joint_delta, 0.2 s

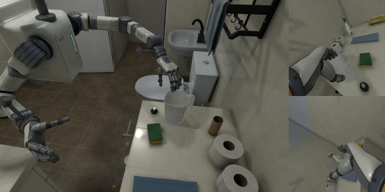R joints -51 7 52 135 26 0 112, 286 -440 1015, 97 16 17, 16 -99 0, 96, tips 15 -12 123, 21 106 124, 4 106 125, -13 107 122, -28 104 102. L joints 82 21 -86 70 90 -33 1, 585 -58 929, 11 -32 -94, -68 67 -30, 73, tips 15 -3 124, 21 -91 125, 4 -90 125, -13 -91 122, -28 -92 108. Torso joints 521. Camera 586 -680 1433, -13 72 -68, 99 16 -1

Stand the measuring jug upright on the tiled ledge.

R500500500501500500500500 L530576488635443488606501t500500500i500499500m500500500r500500500l500500500
